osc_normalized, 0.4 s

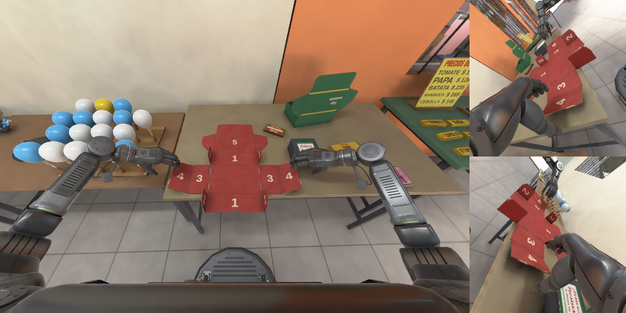R 446 -289 90, 25 22 -94, 18 95 27, 84, tips 15 -2 125, 21 95 125, 4 98 125, -13 96 121, -28 99 105. L 445 287 88, 13 -22 -97, -21 95 -24, 84, tips 15 3 124, 21 -96 125, 4 -98 125, -12 -97 122, -28 -97 106. Base. Head 0 50. Camera 77 0 632, 63 0 -78, 0 -100 0

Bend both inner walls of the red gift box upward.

[-0.003, -0.027, -0.030, 0.109, -0.058, 0.036, -0.48, 0.001, 0.034, -0.001, -0.001, -0.032, -0.001, 0.000, -0.040, 0.000, 0.000, -0.031, 0.000, 0.001, -0.029, 0.012, -0.004, 0.027, -0.029, -0.125, -0.110, -0.036, -0.46, 0.000, -0.033, -0.002, 0.000, 0.030, -0.001, 0.000, 0.041, 0.000, 0.001, 0.044, 0.000, -0.001, 0.028, 0.009, 0.000, 0.000, 0.000, 0.000, 0.000]
